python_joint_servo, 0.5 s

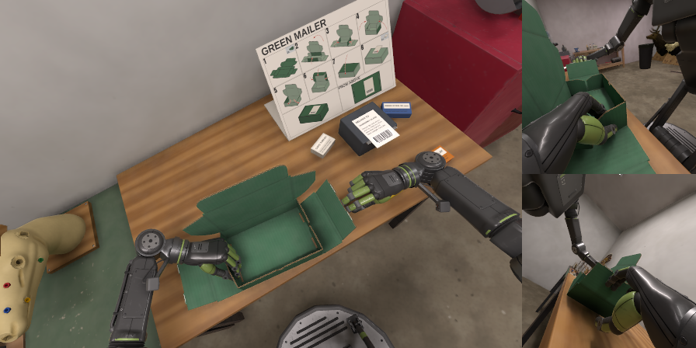R joints 19 45 -25 67 144 -87 -105, 415 -236 65, 7 83 -56, 3 56 83, 60, tips 15 9 125, 24 84 126, 6 84 126, -10 40 66, -21 39 60. L joints 48 27 -53 60 112 -95 -65, 411 113 29, -55 -19 -81, 6 96 -27, 0, tips 18 -43 124, 19 -56 125, 4 -52 125, -13 -47 121, -28 -50 110. Torso joints 424. Base. Camera 263 -31 729, 48 -6 -88, -42 -89 -17
right.servo_j([0.338, 0.788, -0.435, 1.163, 2.518, -1.519, -1.833])
right.gripper.move(0.060)
right.move_thumb(0.015, 0.009, 0.125)
right.move_index(0.024, 0.084, 0.126)
right.move_middle(0.006, 0.084, 0.126)
right.move_ring(-0.010, 0.040, 0.066)
right.move_little(-0.021, 0.039, 0.060)
left.servo_j([0.845, 0.470, -0.932, 1.045, 1.948, -1.659, -1.130])
left.gripper.move(0.000)
left.move_thumb(0.018, -0.043, 0.124)
left.move_index(0.019, -0.056, 0.125)
left.move_middle(0.004, -0.052, 0.125)
left.move_ring(-0.013, -0.047, 0.121)
left.move_little(-0.028, -0.050, 0.110)
torso.move(0.424)
base.move(0.000, 0.000, 0.000)

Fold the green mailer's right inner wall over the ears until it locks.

right.servo_j([0.316, 0.715, -0.458, 1.392, 2.445, -1.288, -1.726])
right.move_middle(0.006, 0.085, 0.125)
right.move_ring(-0.010, 0.040, 0.067)
right.move_little(-0.021, 0.039, 0.059)
left.servo_j([0.853, 0.441, -0.946, 0.977, 1.951, -1.687, -1.125])
left.move_thumb(0.018, -0.070, 0.110)
left.move_index(0.019, -0.041, 0.119)
left.move_middle(0.005, -0.043, 0.120)
left.move_ring(-0.012, -0.044, 0.119)
left.move_little(-0.028, -0.050, 0.109)
